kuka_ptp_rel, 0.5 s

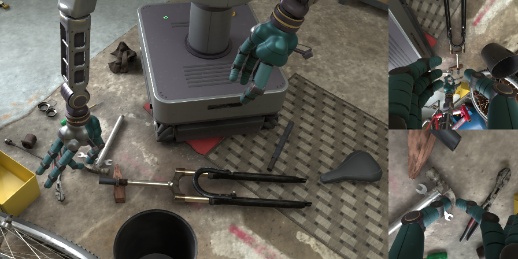R joints 57 116 -15 37 20 6 -5, 355 -555 31, 8 -4 -100, 45 -89 7, 11, tips 0 -22 232, 37 164 206, 0 18 234, -37 162 208. L joints -9 72 -9 114 135 8 35, 501 -16 512, 0 -28 -96, 96 -26 8, 59, tips 0 45 232, 37 -42 235, 0 -42 235, -37 -41 235. Torso joints 15. Camera 1372 -421 1402, -62 18 -76, 20 98 7

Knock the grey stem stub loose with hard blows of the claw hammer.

R: GRIP(0.0)
R: SET_thumb({thumb_x 0.0, thumb_y 10.9, thumb_z -4.5})
R: SET_index({index_x 0.0, index_y -6.3, index_z 6.3})
R: SET_middle({middle_x 0.0, middle_y -15.7, middle_z -6.3})
R: SET_ring({ring_x 0.0, ring_y -5.3, ring_z 4.1})
L: GRIP(58.9)
